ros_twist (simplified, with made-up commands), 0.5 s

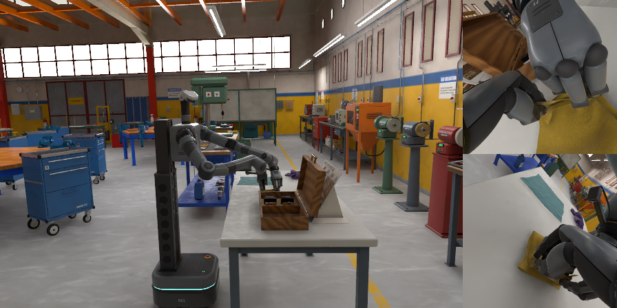R 570 -129 843, 13 1 -99, 8 100 2, 0, tips 16 43 121, 24 56 123, 6 54 123, -14 43 57. L 660 -123 840, 3 -11 -99, -25 96 -11, 0, tips 17 -42 122, 24 -56 124, 6 -53 123, -14 -43 56. Base. Camera 505 -2377 1429, -6 99 -15, 100 6 -3

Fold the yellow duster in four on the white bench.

right_twist: {linear: {x: 0.001, y: -0.002, z: -0.003}, angular: {x: 0.00, y: 0.00, z: 0.00}}
right_gripper: {position: 0.000}
right_thumb: {thumb_x: -0.005, thumb_y: -0.042, thumb_z: 0.016}
right_index: {index_x: 0.003, index_y: 0.026, index_z: 0.008}
right_middle: {middle_x: 0.000, middle_y: 0.026, middle_z: 0.008}
right_ring: {ring_x: 0.000, ring_y: -0.001, ring_z: 0.010}
left_twist: {linear: {x: 0.001, y: -0.002, z: -0.003}, angular: {x: 0.00, y: 0.00, z: 0.00}}
left_gripper: {position: 0.000}
left_thumb: {thumb_x: -0.005, thumb_y: 0.042, thumb_z: 0.016}
left_index: {index_x: 0.003, index_y: -0.029, index_z: 0.008}
left_middle: {middle_x: 0.000, middle_y: -0.027, middle_z: 0.008}
left_ring: {ring_x: 0.000, ring_y: 0.004, ring_z: 0.012}
cmd_vel: {linear: {x: 0.000, y: 0.000}, angular: {z: 0.000}}
